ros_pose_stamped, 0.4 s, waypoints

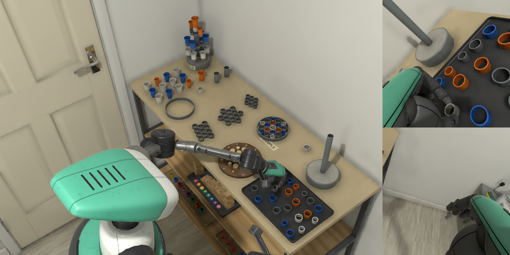R 454 -229 262, 0 0 -100, 100 0 0, 96, tips 15 -12 123, 21 106 124, 4 106 125, -13 107 122, -28 104 102. L 598 244 26, 4 0 -100, -99 -9 -4, 9, tips 15 -28 125, 16 -60 126, 7 -43 74, -10 -40 66, -22 -39 60. Base. Camera 154 -680 1395, 11 69 -71, 97 -23 -8
right_pose: {position: {x: 0.4542, y: -0.2290, z: 0.2621}, orientation: {x: -0.707, y: -0.707, z: 0.000, w: 0.000}}
right_gripper: {position: 0.0960}
right_thumb: {thumb_x: 0.0149, thumb_y: -0.0120, thumb_z: 0.1231}
right_index: {index_x: 0.0211, index_y: 0.1056, index_z: 0.1242}
right_middle: {middle_x: 0.0039, middle_y: 0.1063, middle_z: 0.1253}
right_ring: {ring_x: -0.0125, ring_y: 0.1067, ring_z: 0.1216}
right_little: {little_x: -0.0282, little_y: 0.1043, little_z: 0.1022}
left_pose: {position: {x: 0.5976, y: 0.2438, z: 0.0260}, orientation: {x: -0.740, y: 0.673, z: -0.014, w: 0.011}}
left_gripper: {position: 0.0092}
left_thumb: {thumb_x: 0.0153, thumb_y: -0.0275, thumb_z: 0.1247}
left_index: {index_x: 0.0158, index_y: -0.0601, index_z: 0.1260}
left_middle: {middle_x: 0.0065, middle_y: -0.0433, middle_z: 0.0741}
left_ring: {ring_x: -0.0102, ring_y: -0.0404, ring_z: 0.0662}
left_little: {little_x: -0.0215, little_y: -0.0394, little_z: 0.0595}
base: {forward: 0.0000, left: 0.0000, turn_left: 0.000}

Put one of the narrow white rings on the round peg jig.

right_pose: {position: {x: 0.4541, y: -0.2287, z: 0.2625}, orientation: {x: -0.707, y: -0.707, z: 0.000, w: 0.000}}
left_pose: {position: {x: 0.5966, y: 0.2446, z: 0.0419}, orientation: {x: -0.740, y: 0.673, z: -0.011, w: 0.007}}
left_gripper: {position: 0.0000}
left_thumb: {thumb_x: 0.0162, thumb_y: -0.0377, thumb_z: 0.1226}
left_index: {index_x: 0.0168, index_y: -0.0525, index_z: 0.1235}
left_middle: {middle_x: 0.0066, middle_y: -0.0435, middle_z: 0.0686}
left_ring: {ring_x: -0.0102, ring_y: -0.0404, ring_z: 0.0619}
left_little: {little_x: -0.0204, little_y: -0.0394, little_z: 0.0562}
base: {forward: 0.0006, left: 0.0002, turn_left: 0.000}
